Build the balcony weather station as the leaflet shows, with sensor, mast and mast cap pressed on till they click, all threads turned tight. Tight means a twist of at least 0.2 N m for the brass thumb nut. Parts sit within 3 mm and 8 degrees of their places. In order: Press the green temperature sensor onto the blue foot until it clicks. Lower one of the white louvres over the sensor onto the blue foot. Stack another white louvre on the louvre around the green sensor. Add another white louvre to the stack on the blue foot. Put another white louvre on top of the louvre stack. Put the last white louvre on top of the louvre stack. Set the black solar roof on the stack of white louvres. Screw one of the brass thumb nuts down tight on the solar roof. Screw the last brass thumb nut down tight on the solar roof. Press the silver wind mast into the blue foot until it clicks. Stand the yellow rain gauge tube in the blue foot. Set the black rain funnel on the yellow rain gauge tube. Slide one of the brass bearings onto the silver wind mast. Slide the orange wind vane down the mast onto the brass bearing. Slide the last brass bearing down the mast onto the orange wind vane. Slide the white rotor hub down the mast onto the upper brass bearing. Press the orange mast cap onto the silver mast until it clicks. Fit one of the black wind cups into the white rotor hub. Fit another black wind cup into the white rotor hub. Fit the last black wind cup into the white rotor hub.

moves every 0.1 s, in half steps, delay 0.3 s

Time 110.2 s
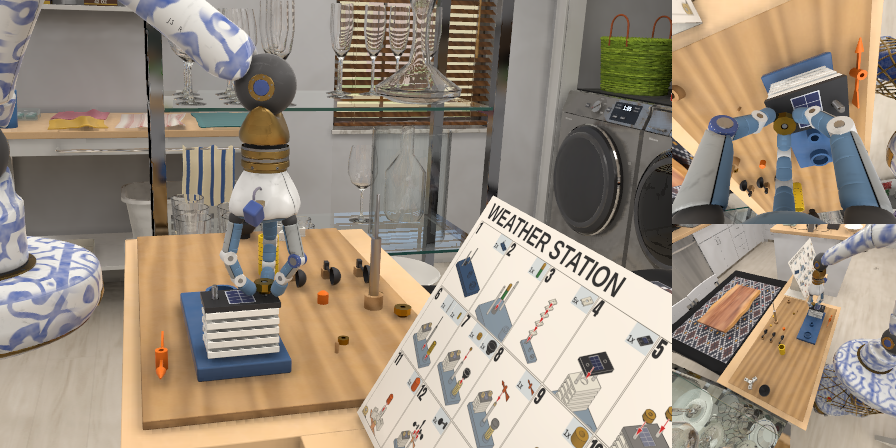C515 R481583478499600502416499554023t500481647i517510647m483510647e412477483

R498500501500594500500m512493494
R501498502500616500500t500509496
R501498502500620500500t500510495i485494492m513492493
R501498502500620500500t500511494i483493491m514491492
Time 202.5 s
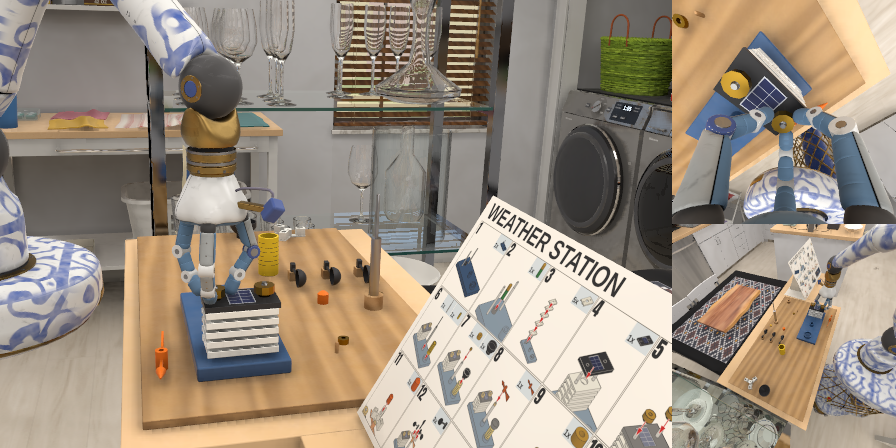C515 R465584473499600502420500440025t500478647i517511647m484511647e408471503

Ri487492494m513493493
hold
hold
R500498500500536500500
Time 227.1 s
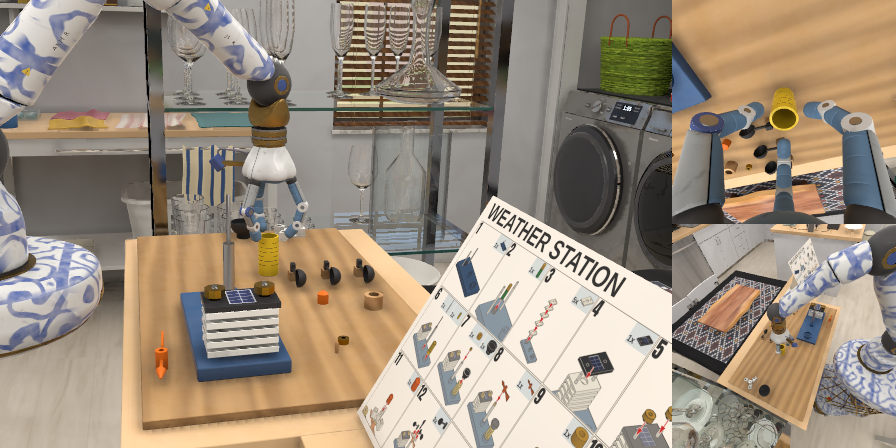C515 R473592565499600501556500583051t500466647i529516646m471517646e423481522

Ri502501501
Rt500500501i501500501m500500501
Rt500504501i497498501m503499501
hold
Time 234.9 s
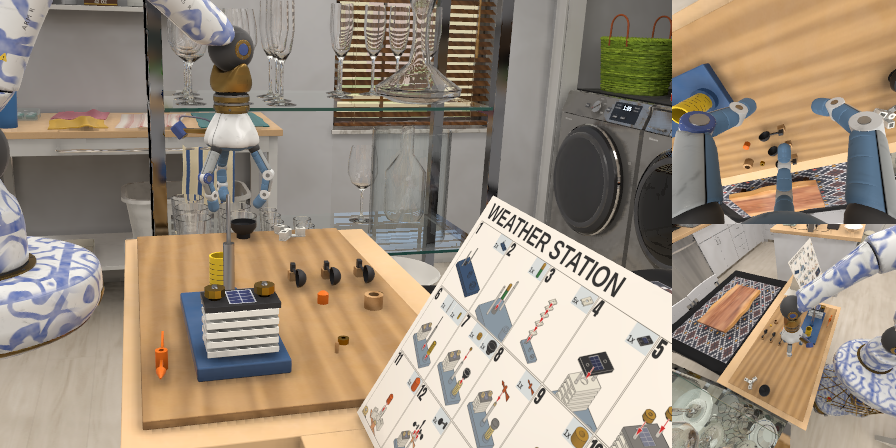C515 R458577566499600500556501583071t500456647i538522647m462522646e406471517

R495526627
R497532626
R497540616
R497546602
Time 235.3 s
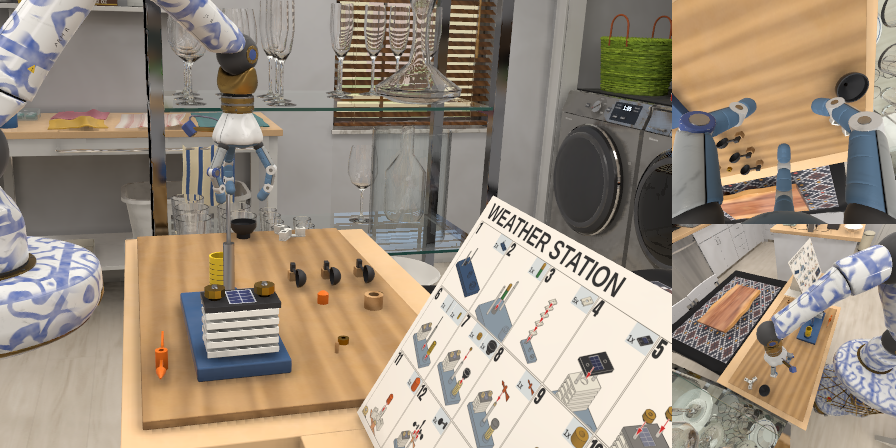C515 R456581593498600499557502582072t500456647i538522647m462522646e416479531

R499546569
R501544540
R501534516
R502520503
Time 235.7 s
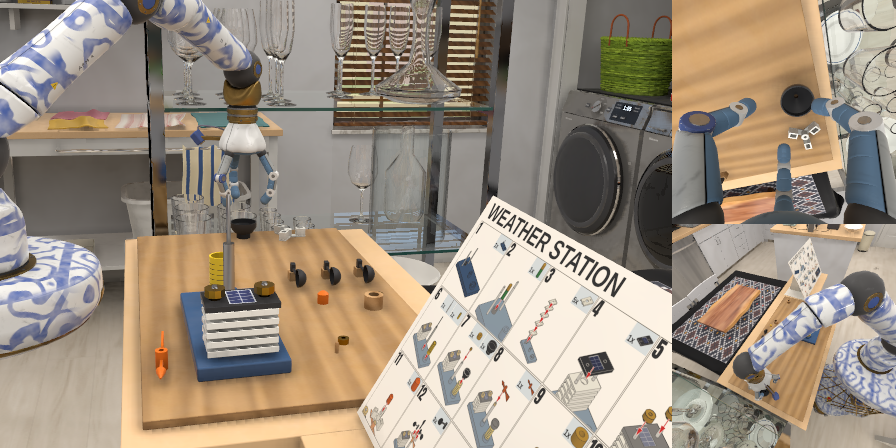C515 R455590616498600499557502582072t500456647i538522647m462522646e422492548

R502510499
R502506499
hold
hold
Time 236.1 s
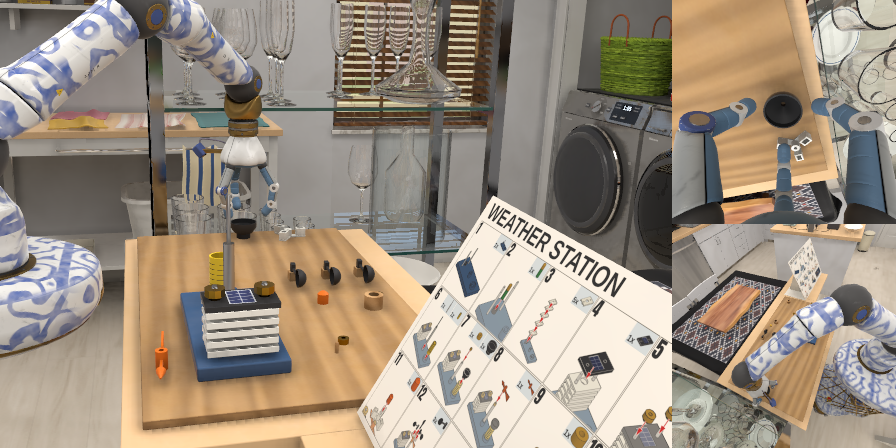C515 R455596620499600500557501582072t500456647i538522647m462522646e423498553

hold
hold
R499514498t500503500i497498500m502499500
R499528496m503498500
R501528497t500506499i492495499m508496499
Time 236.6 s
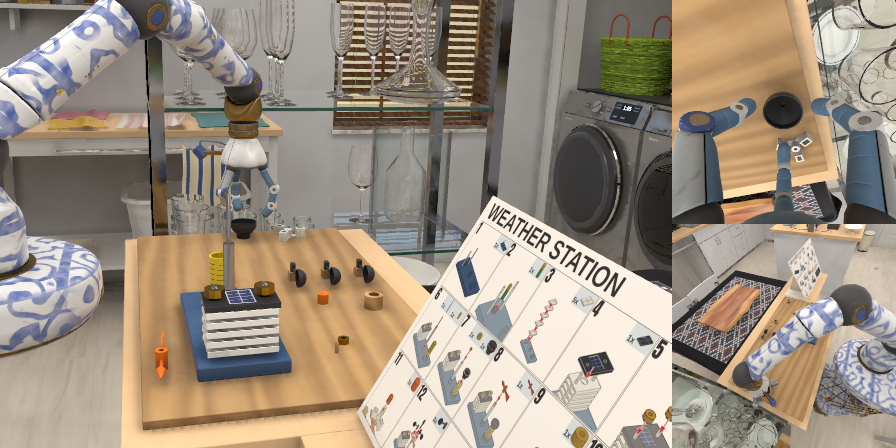C515 R455596620499600500557501583072t500456647i538522647m462522646e423498553

R500518500t500501500i499500500m501500500
R498510501t500501500i501500500m500500501
Ri502501500
hold
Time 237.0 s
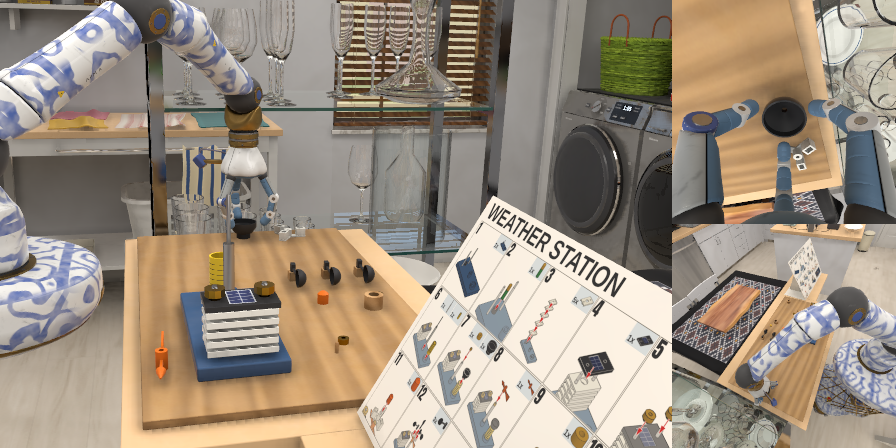C515 R455601619499600500557501582061t500461646i533519646m467519646e424500554

Rt500502500i497499500m503498500
Rt500505500i496498500m505497499
Ri496498500m505497499
Rt500505500i496498500m505497500
Rt500505500i496498500m504498500
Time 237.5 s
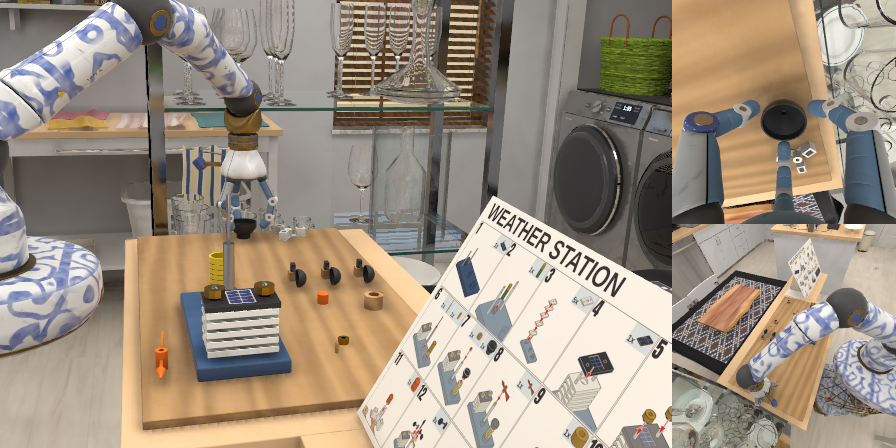C515 R455602619499600500557501582061t500461647i533519646m466520647e425500554

Rt500505500i496498500m504498500
Rt500501500i500499500m501499500
Rt500503499i495497499m505497499
Rt500507498i491494497m509494497
Rt500509497i488493496m512493496
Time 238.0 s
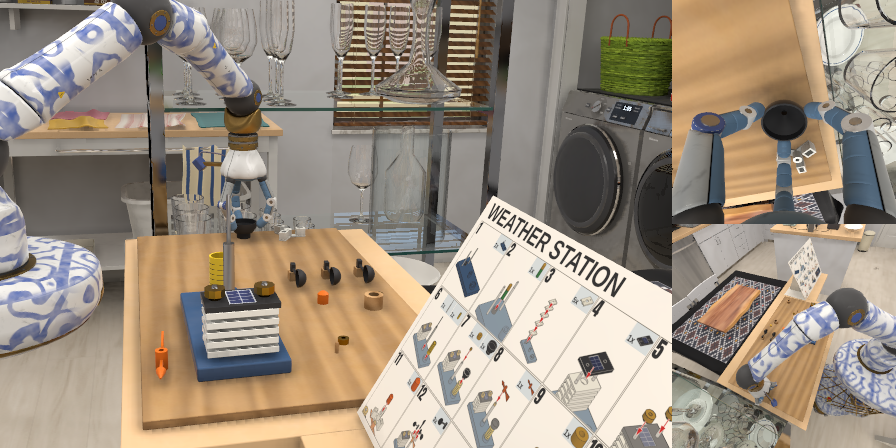C515 R455602619499600500557501582051t500467647i529518647m471517647e424500554

Rt500509497
Rm510494496
hold
Ri489493496
hold
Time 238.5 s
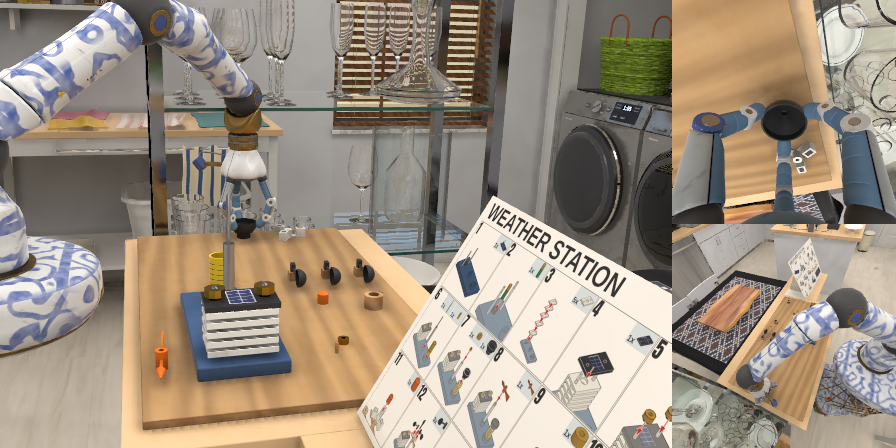C515 R455602619499600500557501582049t500468646i528517646m473516646e425500554

R499496498
R501480497
R502460489
R502442457e495456455
R502434421e488436430
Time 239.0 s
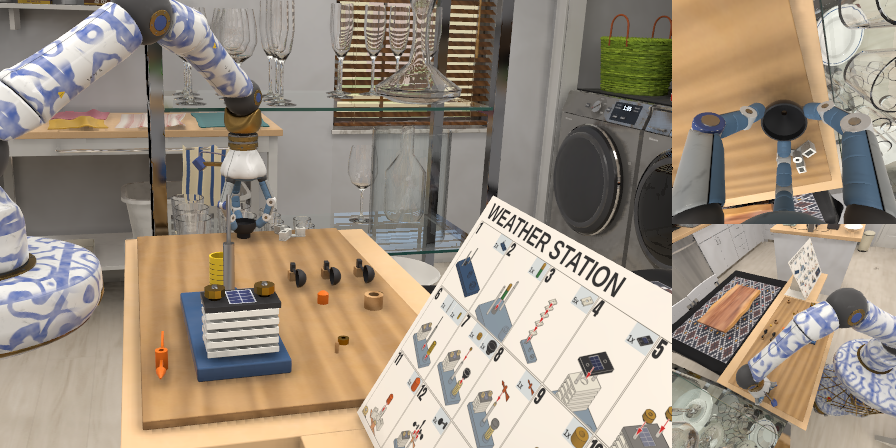C515 R455602619499600500557501582048t500468646i528517646m473516646e424500554

R502436394
R503442381
R505448373
R504454368
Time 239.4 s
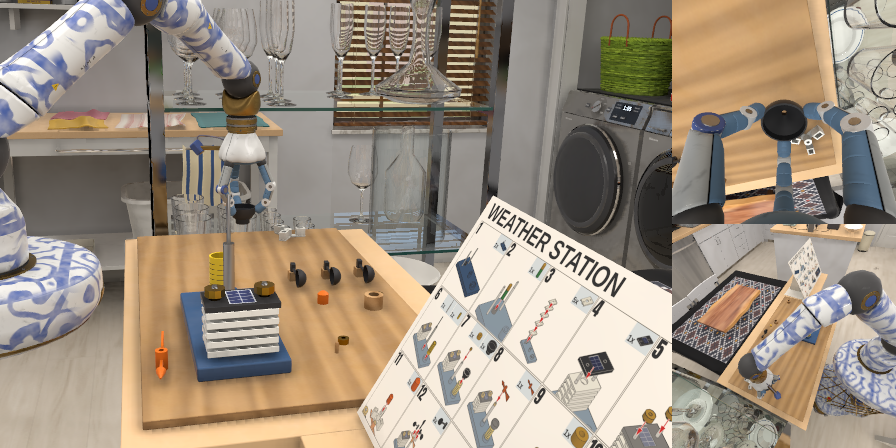C515 R456591610499600500557500582048t500468646i528517646m473516646e422491545

R504458368
R504462368
R505466366
R505470366
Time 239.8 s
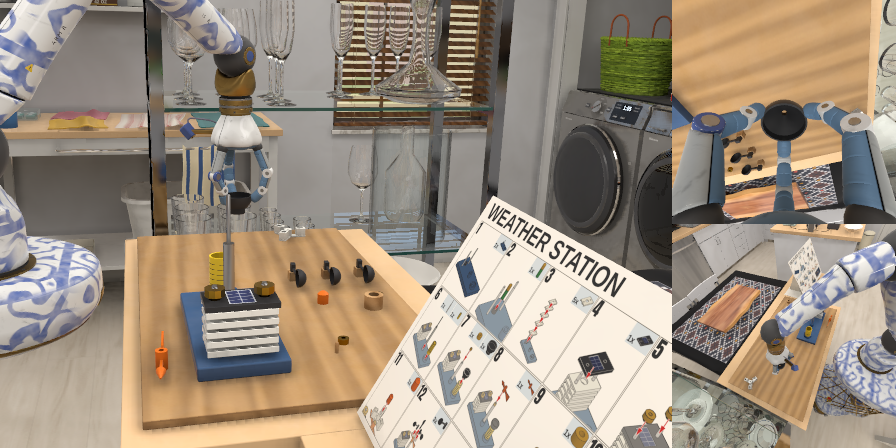C515 R457579584500600501556499583048t500468646i528517646m473516646e414476527

R505474366
R503480364
R504490368499500503500
R505500377
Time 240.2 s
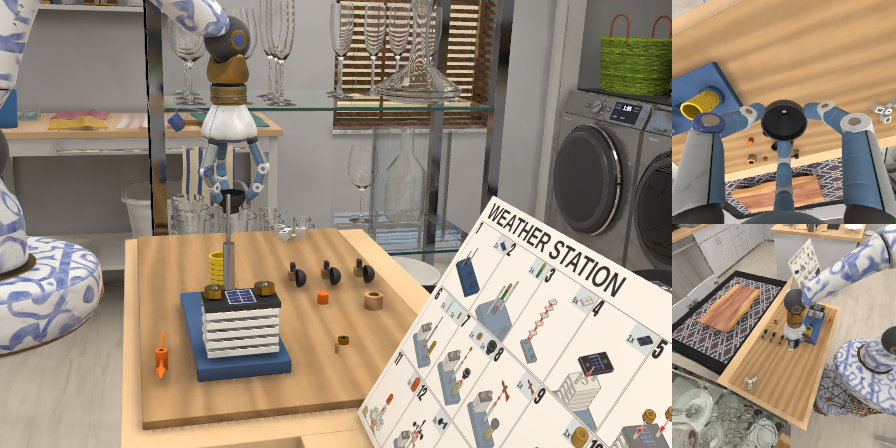C515 R458572556500600501556499583048t500468646i528517646m473516646e400468514

R503516406498500501500
R501530441
R501530473
R500520490
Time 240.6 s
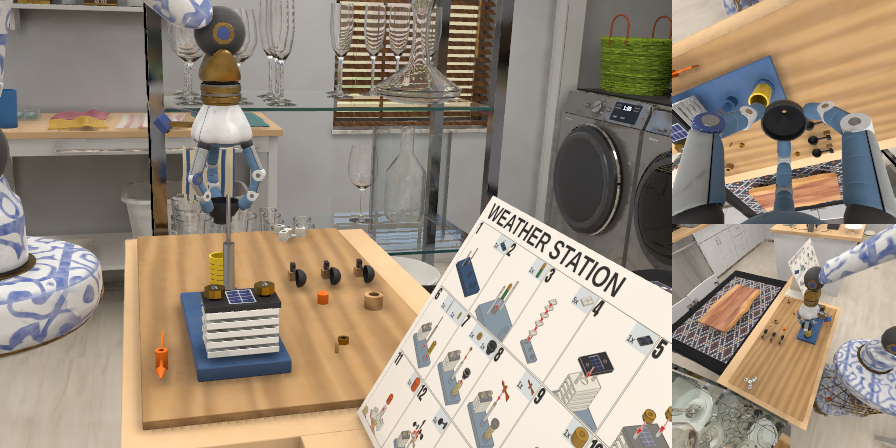C515 R459570528499600502556498583048t500468646i528517646m473516646e391465508

R499510498
R500506500
hold
hold
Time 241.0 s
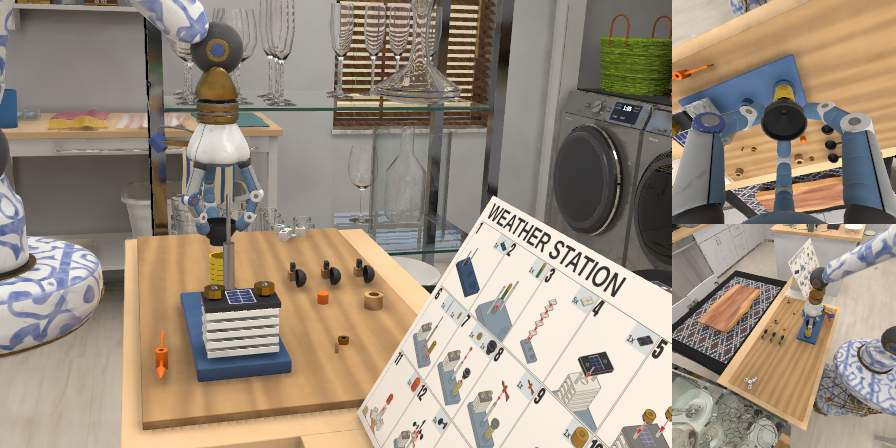C515 R459575520499600502556499583048t500468646i528517646m473516646e393466506

hold
R503506501
R506514501
R506516501497500499500
R503514501
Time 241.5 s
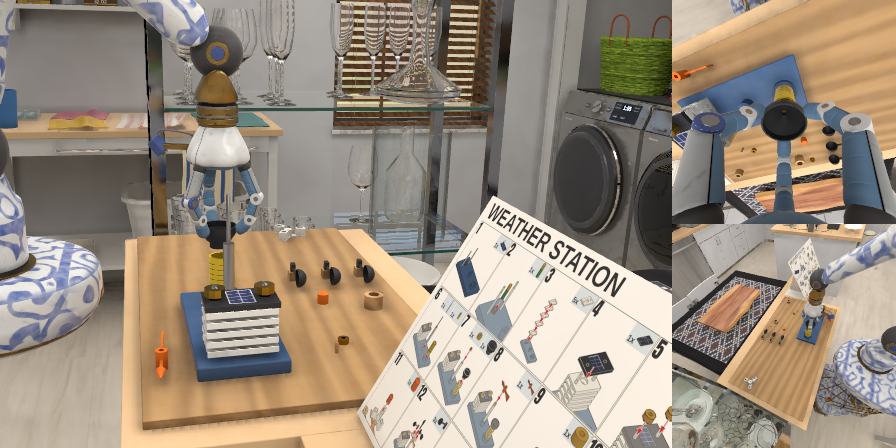C515 R459576520499600501556499583048t500468646i528517646m473516646e394466506

R500512500
R500508500
R500504500i490492496
R498502501
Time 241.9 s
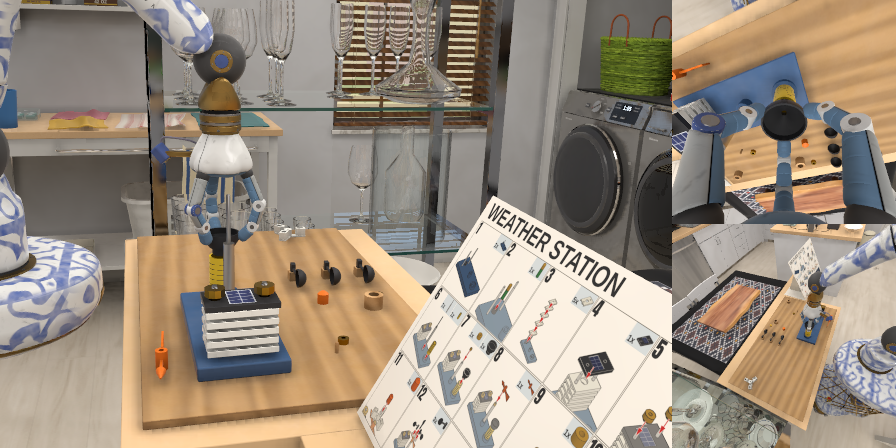C515 R460579520499600500556500583048t500468646i528517646m473516646e397467506

hold
R500500500
hold
hold
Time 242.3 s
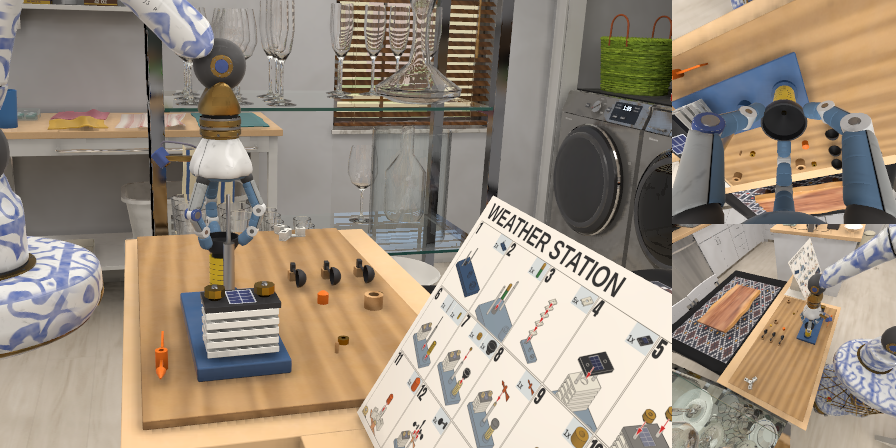C515 R460581520499600500556500583048t500467646i529516646m473516646e398467506

hold
R500504500
R500508500
R500510500i489493496m509494497
R500508500
hold
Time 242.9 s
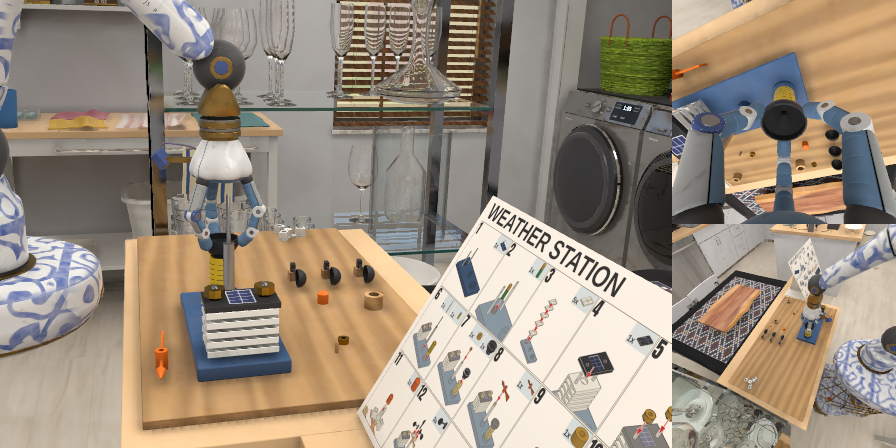C515 R460581520499600500556500583048t500467646i529516646m473516646e398467506

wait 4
R500502500
hold
hold
Rt500507498i492495498m506495498
Rt500502499i497498499m502498499
Rt500499500i501500500m500501500
Rt500499500i501501500m499501500
Rt500498500i502501500m499501500
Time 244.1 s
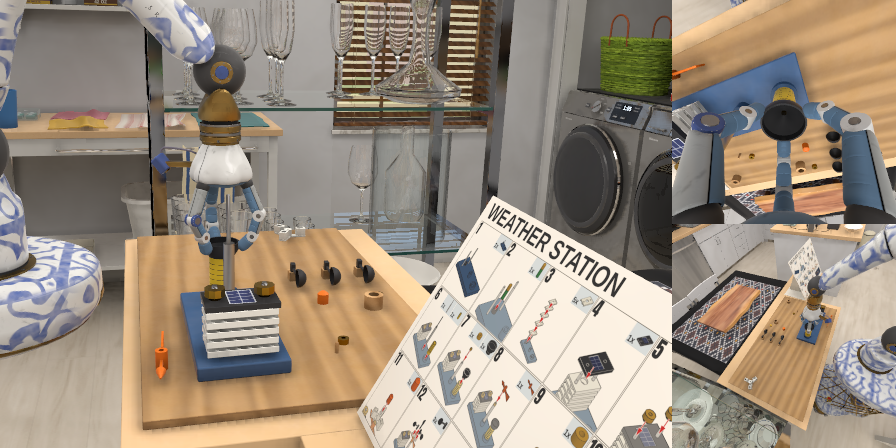C515 R460583520499600500556500583049t500467646i528516646m473515646e399467506

Rt500498500i502501500m498501500
Rt500495500i504502500m495503500
Rm495503500
Ri503502500
hold
Rm499501500
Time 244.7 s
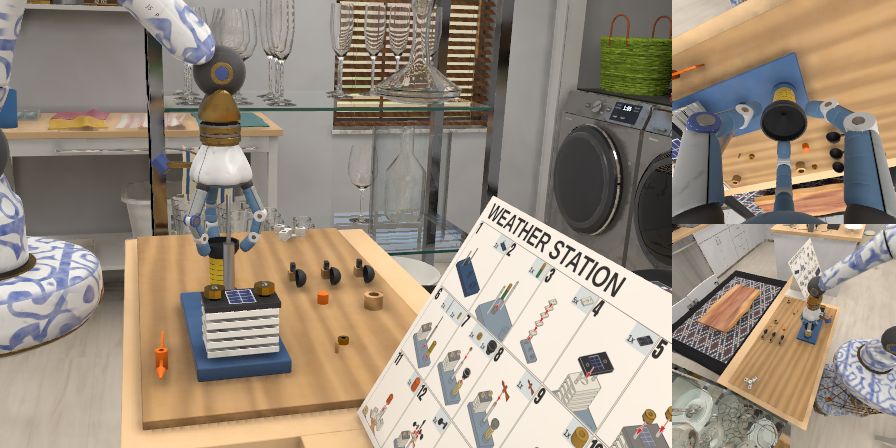C515 R460583520499600500556500583058t500462646i532518646m469518646e399468506

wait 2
R500488500
R499476498
R499476498
R500482500
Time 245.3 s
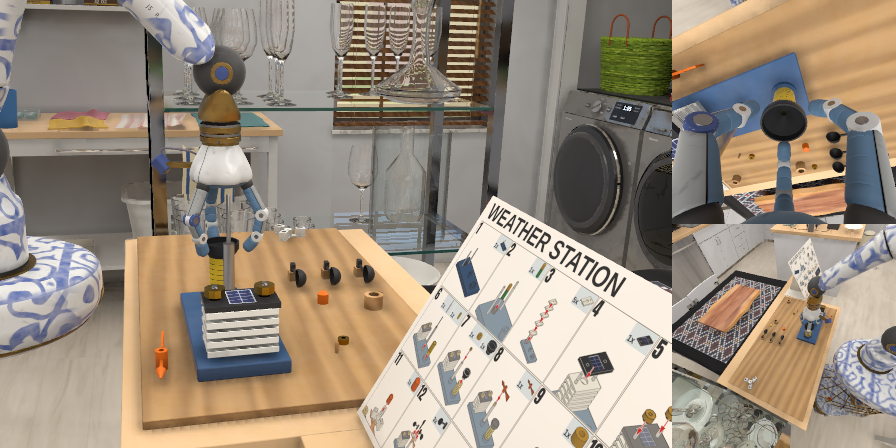C515 R460583520499600500556500583063t500460646i535520646m466520646e399467506

R500490500
hold
hold
hold
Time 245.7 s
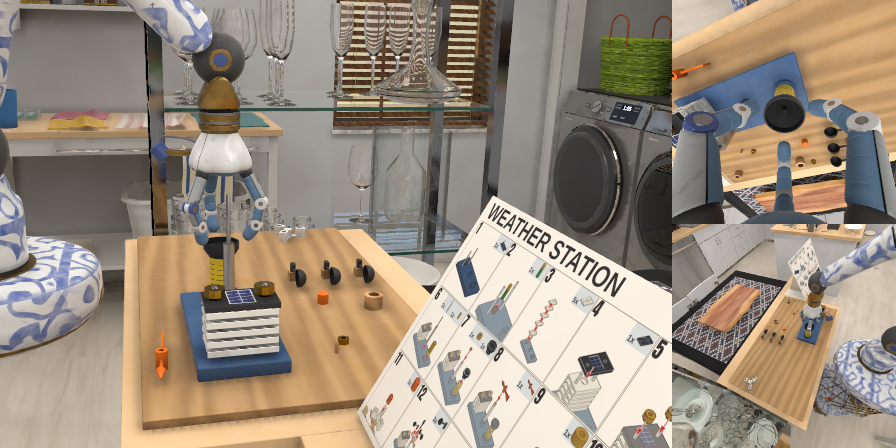C515 R460578520499600500556500583063t500460646i535520646m466520646e396467506

Rt500498501i502501501m498501501
Rt500487503i511506503m489506503
Rt500474503i523514503m476513503
Rt500468501i531518500m469518500
Rt500473498i526515497m474515497
Rt500482497
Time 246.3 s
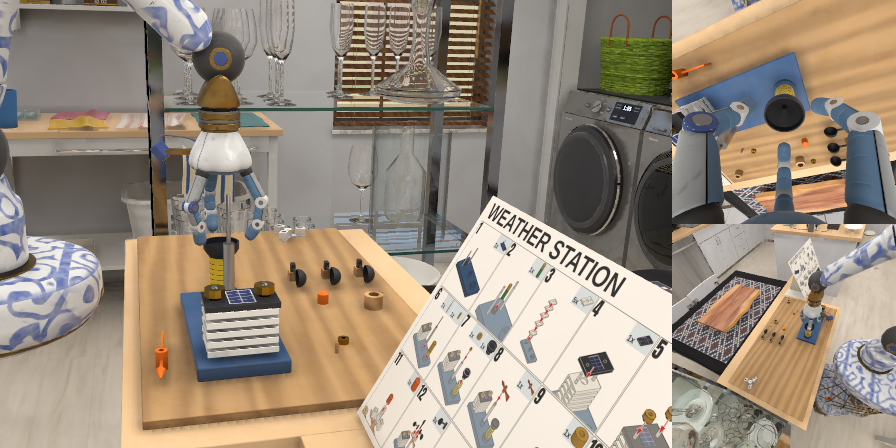C515 R460578520499600500556500583078t500452649i541523649m460523649e396467506

Rt500490497
hold
Rt500499500
R512494504500502500500t500501500
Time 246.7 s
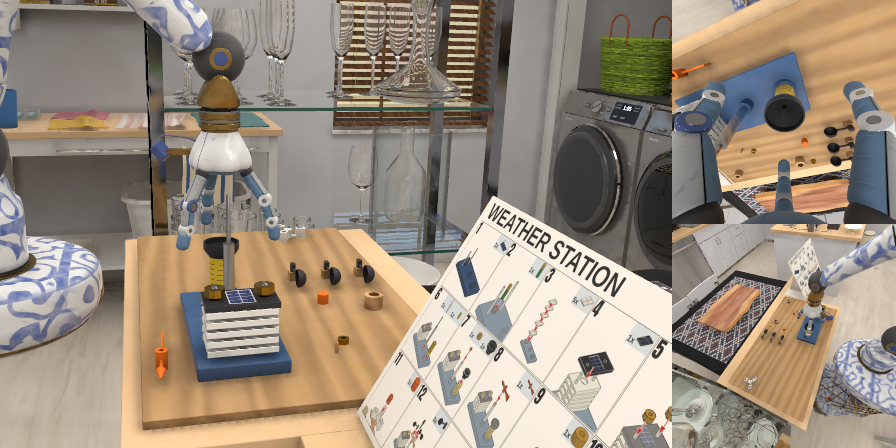C515 R460578520499600500556500583142t500420648i570540647m430540647e396467506

R531486510500504500500t500501500
R562492513501510502500t500506500i495497500m505497500
R600508514502518499500t500511500i490495500m510494500
R620526502502524499500t500512500i490494500m510494500
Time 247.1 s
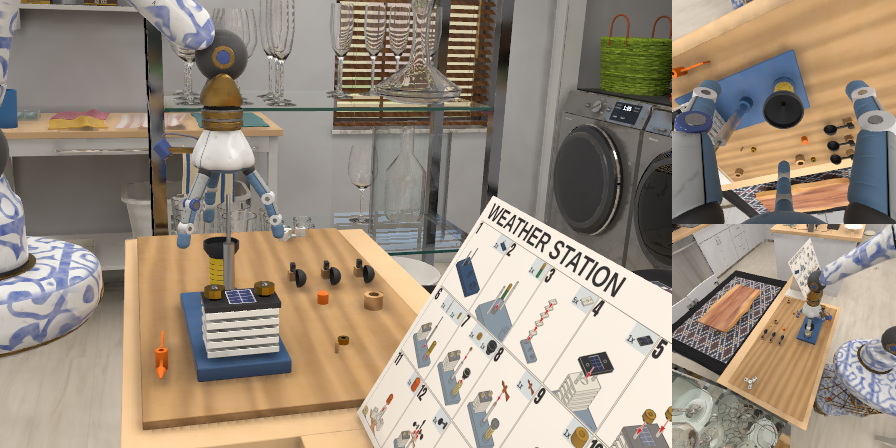C515 R462577521500600500557500582142t500418647i571541647m429541647e396467506

R623540481500526500500t500509500i491495500m510495500
R612552454501526497500t500506500i491494500m510495500e597562479
R597560429501526497500t500505500i490495500m510494500
R576562409501526497500t500505500i490495500m510494500
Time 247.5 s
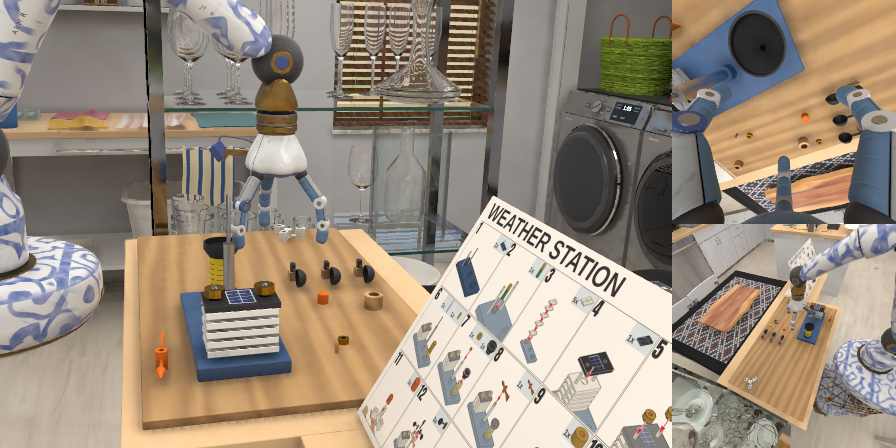C515 R483580522498600501568500573124t500430647i561535647m440535647e413473506

R557564400501522497500t500507500i490495500m510494500
R539564408501518497500t500508500i490494500m510494500
R523558431501512497500t500508499i490494499m510494498
R510544459499506498500t500508500i490494496m510494494
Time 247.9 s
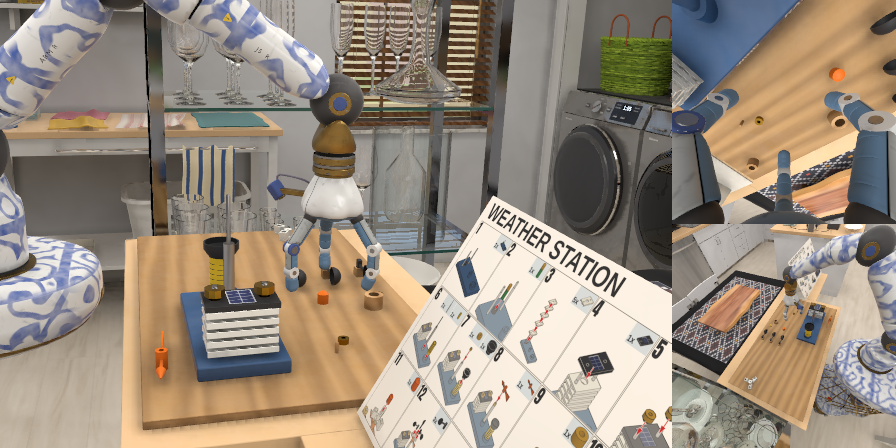C515 R502593507498600502581501559102t500437647i549529647m452528647e432487500

R505530482t500509500i490494491m510494490
R499518496t500509500i489493487m511494488
R497508499t500510497i490494490m510494492
R500502500t500511492i491494494m509495495
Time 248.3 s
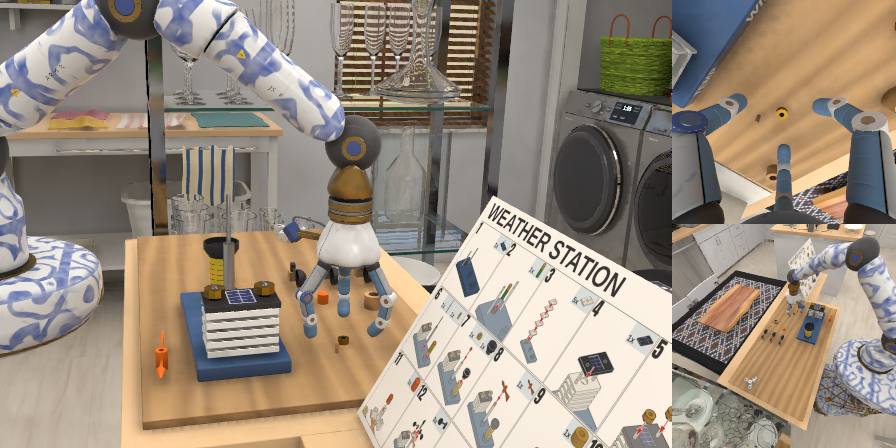C515 R507604494498600502585500553075t500447647i537521644m465520643e439496494

Rt500512488i492496498m507496498
R500500500t500512489i495497499
Rt500510493
Rt500508497i499499500m501499500
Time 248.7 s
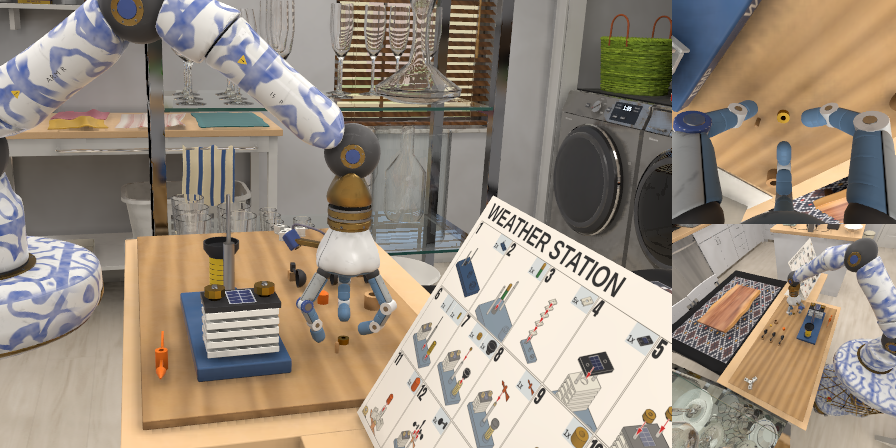C515 R507606494499600502585500553047t500461642i524514633m477514633e440497494

Rt500506499
Rt500498502
Rt500496501i496498498m504498498
Rt500503500i499500500m501500500
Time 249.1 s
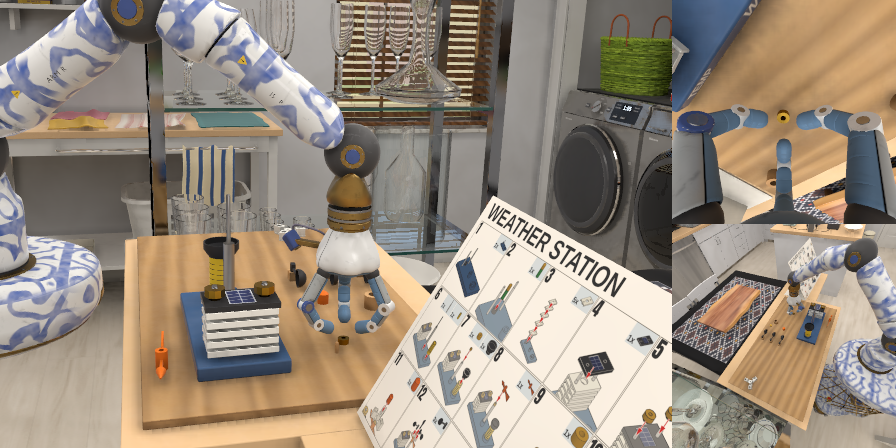C515 R507606494499600502585500553033t500473632i521512632m480512632e440497494

Rm500500501
hold
hold
R499514498499502498500t500502500i499499501m501499500
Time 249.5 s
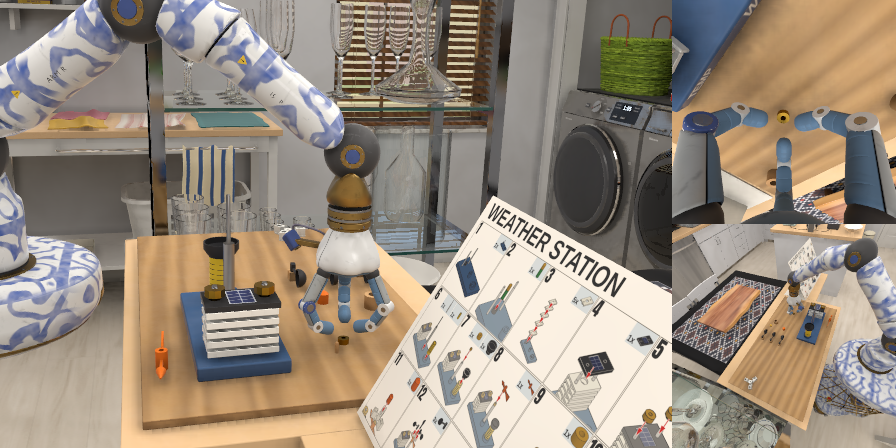C515 R507606494499600502585500553030t500474633i519511632m482511632e440497494

R497528499t500501499i498499499m503498498
R498528501t500501500i499499500m501500500
R500520500t500501500
R500510500
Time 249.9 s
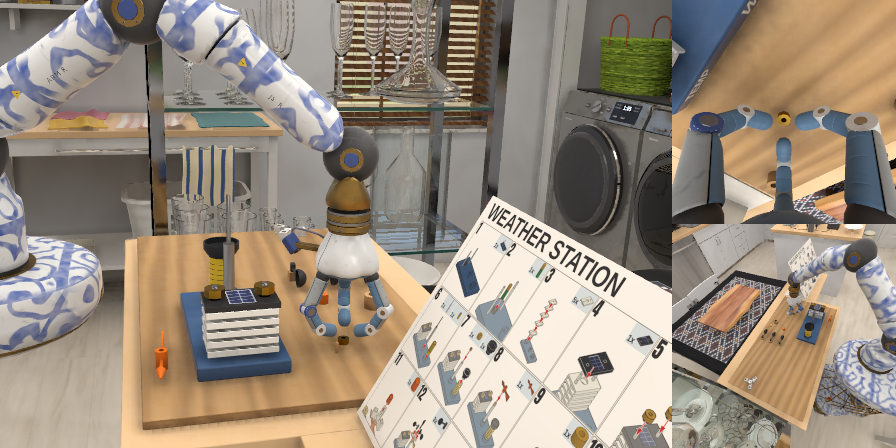C515 R507608494499600501585500552028t500478633i519511633m481511633e440497494

hold
hold
Rt500503500i498499500m502498500
Rt500505500i496498500m504497500
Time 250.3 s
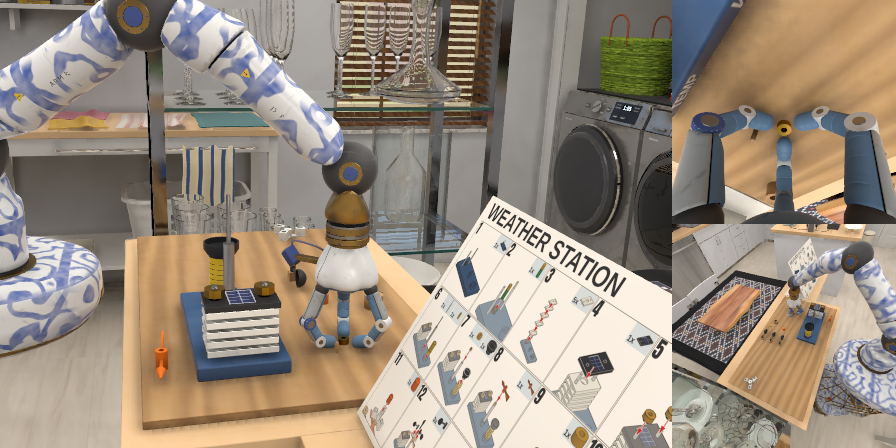C515 R507612494499600501585500552026t500479633i518510632m482511633e442499494

hold
Rt500504500i496498500m505498500
Rt500504500i496498500m505498500
Rt500504500i496497500m505498500
Rt500501500i496497500m504497500
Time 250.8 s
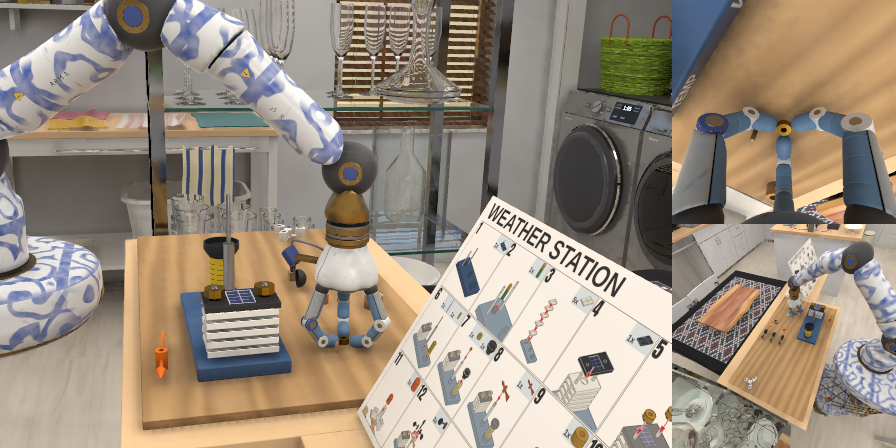C515 R507612494500600501585500552019t500483633i515509632m485508633e442499494

Rt500501499i498499498m502498498
Rt500503497i495497496m505497496
Rt500505496i493496494m507496494
hold
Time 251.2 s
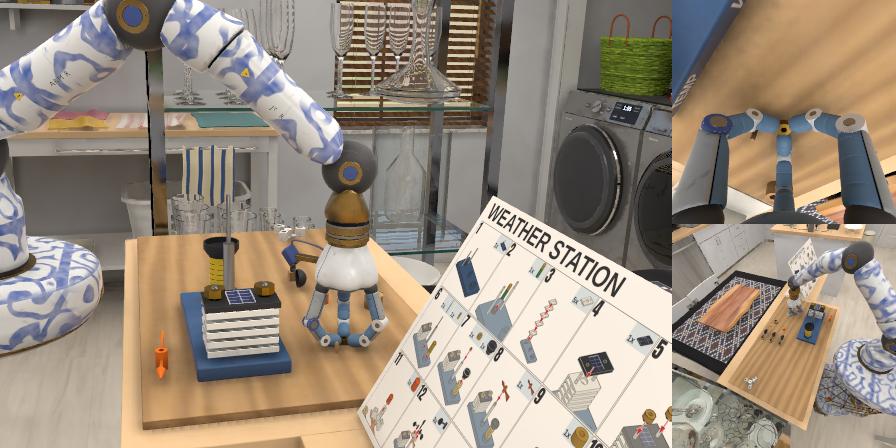C515 R507611494500600501585500552012t500485633i512507634m488507634e441499494

hold
R497482499i494497496
R493458500
R473430504
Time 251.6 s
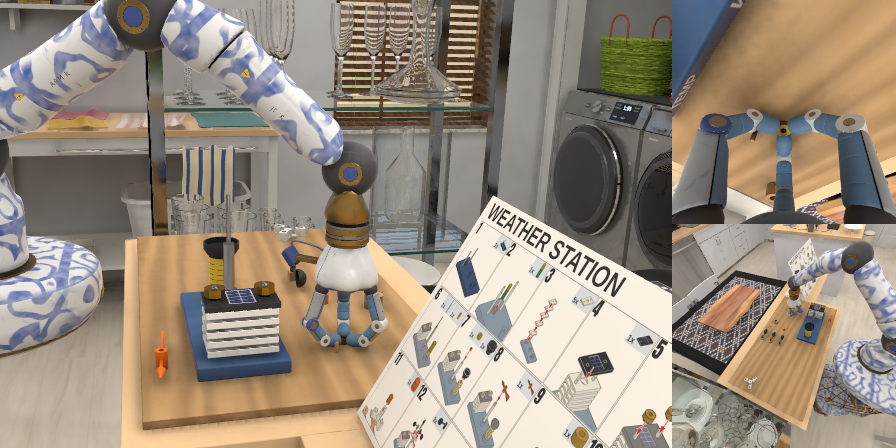C515 R507612494499600501585500552011t500486632i512507632m489506632e442499494

R454408507
R438394509
R431392509
R426394509
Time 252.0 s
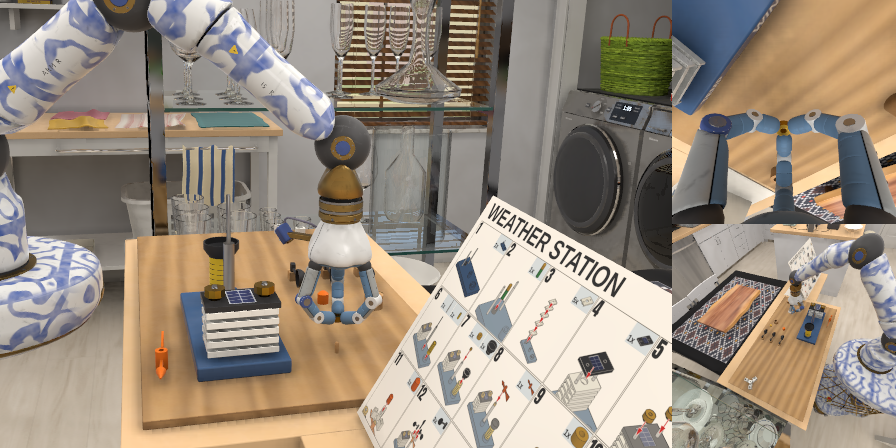C515 R503601495500600501585500552011t500486632i511507632m489506632e437494494

R421394513501500502500
R419394512
R419398512
R425410511
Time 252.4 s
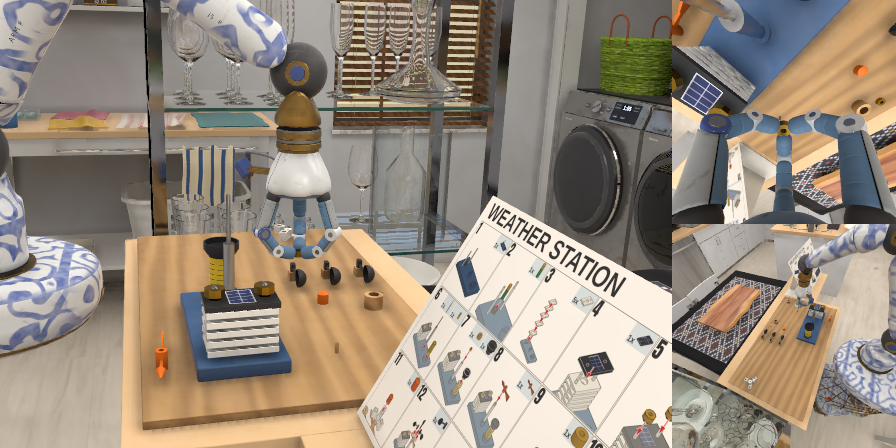C515 R488578497501600501585499552011t500486632i511507632m489506632e419477497

R432426510i495496496m505496496
R448456509
R467488505
R484506501
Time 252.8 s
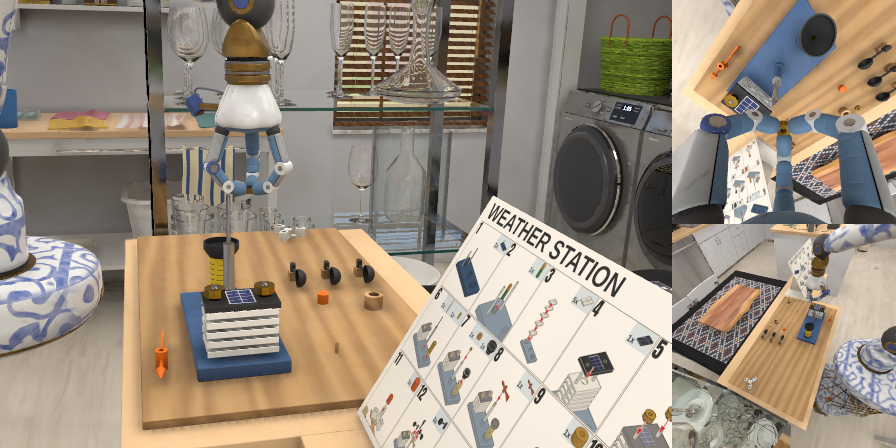C515 R472557499501600501585498553011t500486632i511507632m489506632e397467502

R494512499
R500508500
hold
R500502500
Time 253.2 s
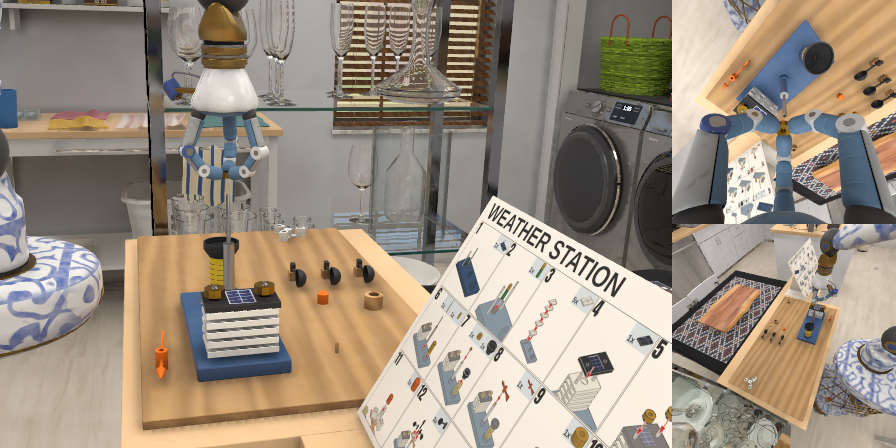C515 R466555500500600501585499552011t500486632i512507632m489506632e388465505

hold
R500500500
hold
R500500500
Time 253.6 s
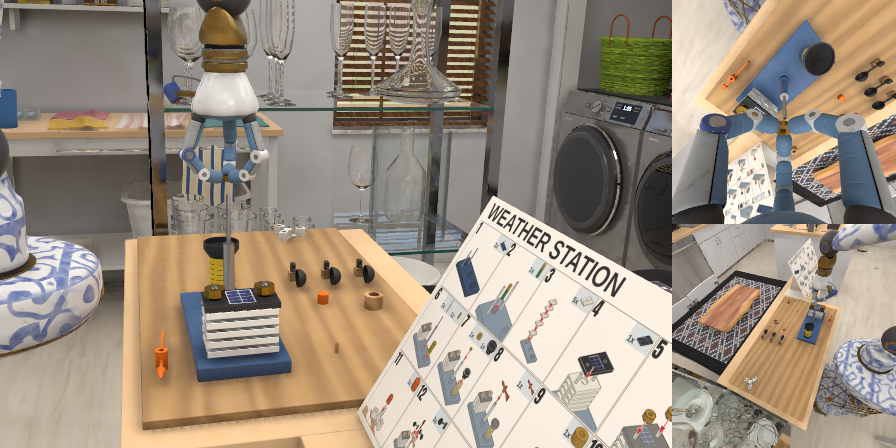C515 R466556500500600501585499553011t500486632i512507632m489506632e389465504

R501508502
R503516501499500503500
R503518501
R503516501
R500514500
R500512500
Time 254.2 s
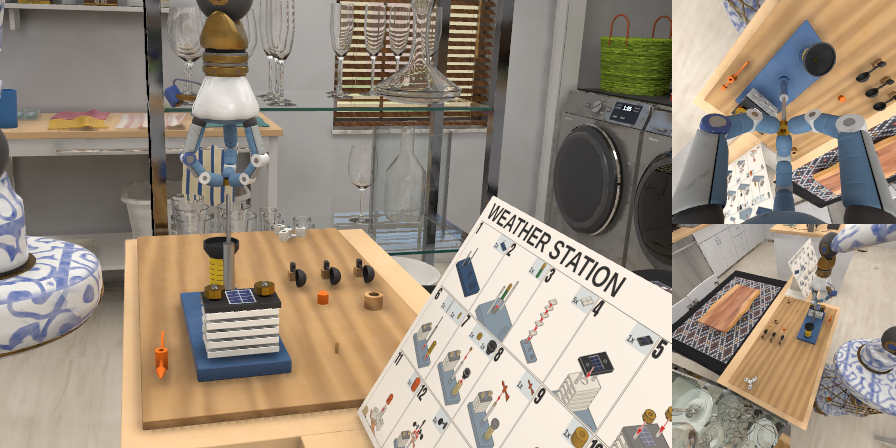C515 R466557500499600501585500553011t500486632i512507632m489506632e390465504

R500508500
R500504500
hold
hold
